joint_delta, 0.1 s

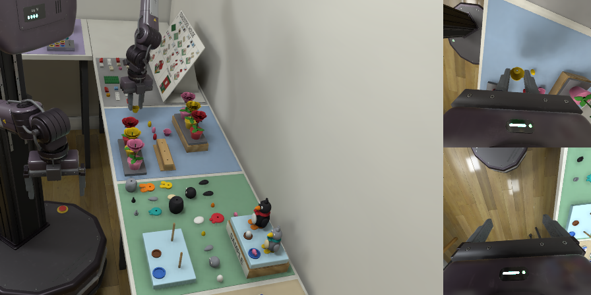R joints -10 2 -2 117 5 -107 42, 389 -223 174, 0 0 -100, 71 71 0, 110. L joints 44 90 -105 125 -33 -30 78, 186 344 89, 0 -1 -100, 50 87 -1, 29. Torso joints 878. Base. Camera 1048 -773 975, -32 74 -59, 85 49 16

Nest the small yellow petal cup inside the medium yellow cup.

R501500500499500500500500 L543497554558375491666498 B500500500
